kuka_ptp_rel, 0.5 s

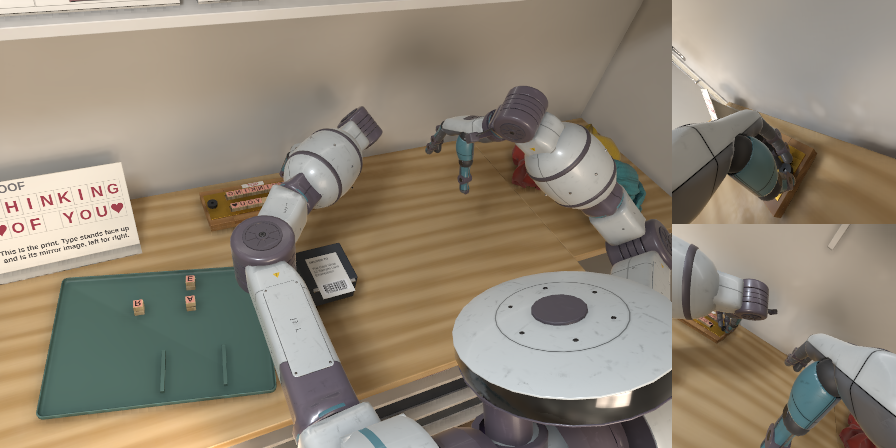R joints 107 55 -40 117 -116 101 -135, 720 -283 245, 0 0 -100, 100 0 0, 119, tips 21 -14 152, 30 130 154, 6 130 155. L joints 123 4 -86 57 49 -105 107, 954 -28 49, 1 2 -100, -51 -86 -2, 15, tips 23 -41 153, 33 -75 154, 9 -77 153. Torso joints 277. Base. Camera -13 418 1018, 60 -35 -72, -39 -91 12

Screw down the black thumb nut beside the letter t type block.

R: PTP_REL {A1 -0.14, A2 0.10, A3 0.03, A4 -0.08, A5 0.02, A6 -0.17, A7 -0.10}
L: PTP_REL {A1 -0.20, A2 14.75, A3 -0.52, A4 16.99, A5 5.57, A6 32.24, A7 -44.03}
L: GRIP(0.1)
L: SET_thumb({thumb_x -1.2, thumb_y 1.8, thumb_z 0.1})
L: SET_index({index_x 0.4, index_y -1.4, index_z 0.6})
